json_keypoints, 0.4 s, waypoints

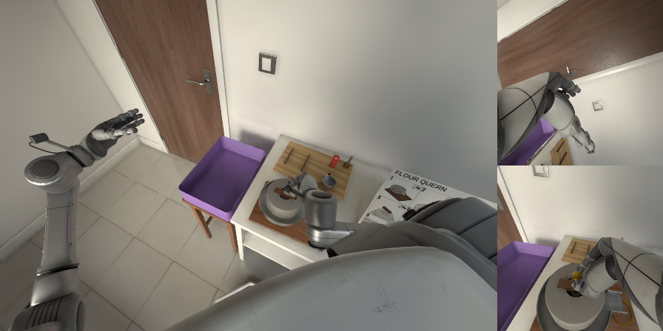R 404 -322 191, 43 24 -87, 54 -84 3, 7, tips 16 34 134, 17 67 135, 7 48 67, -11 46 60. L 676 95 445, 0 -99 17, -96 5 29, 104, tips 9 10 133, 25 -112 135, 7 -113 135, -11 -113 131. Camera 123 -32 815, 56 -25 -79, -41 -91 0
{"right": {"points": [351.6, -351.2, 295.3, 396.6, -310.4, 190.9, 411.1, -333.2, 191.8], "thumb": [15.9, 34.4, 133.8], "index": [16.6, 66.9, 135.2], "middle": [7.1, 48.5, 67.4], "ring": [-10.9, 46.3, 59.9]}, "left": {"points": [676.1, 213.2, 424.6, 616.4, 98.3, 462.9, 734.8, 91.7, 427.5], "thumb": [8.8, 9.9, 133.1], "index": [24.9, -112.5, 134.8], "middle": [6.5, -112.5, 135.3], "ring": [-11.3, -113.2, 131.3]}}

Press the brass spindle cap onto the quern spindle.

{"right": {"points": [354.1, -348.7, 294.1, 399.3, -314.1, 188.0, 410.0, -330.9, 189.0], "thumb": [19.2, 67.8, 119.0], "index": [23.3, 33.5, 118.6], "middle": [7.0, 48.5, 67.9], "ring": [-10.9, 46.1, 60.2]}, "left": {"points": [676.2, 213.0, 424.5, 616.4, 98.2, 462.9, 734.7, 91.3, 427.5]}}
